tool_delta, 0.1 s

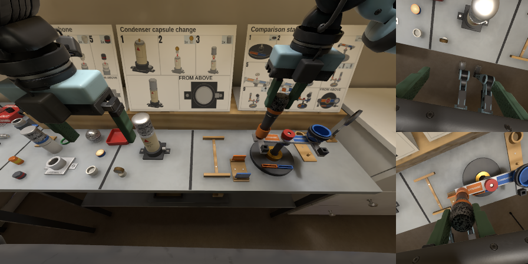R 205 204 279, 0 100 1, 99 0 -14, 37. L -195 203 169, 0 100 0, 100 0 -2, 110. Base. Head 1 49. Camera 464, 0 75 66, 100 0 0

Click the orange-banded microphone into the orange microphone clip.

R501500495500500500463 L500500500 B500500500 E501500
